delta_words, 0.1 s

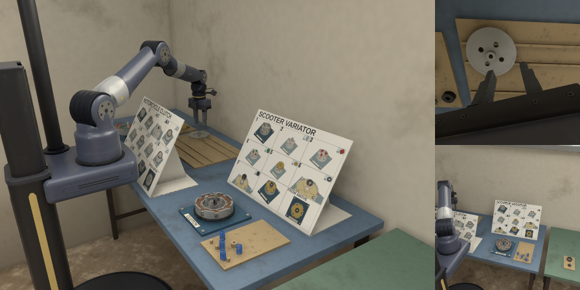R -97 547 1691, 1 100 -1, 77 -2 -63, 42. Base. Camera 639, -1 37 93, 100 2 0

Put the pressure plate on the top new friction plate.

R left 6 down 18 away 28 ccw 1 B500500500
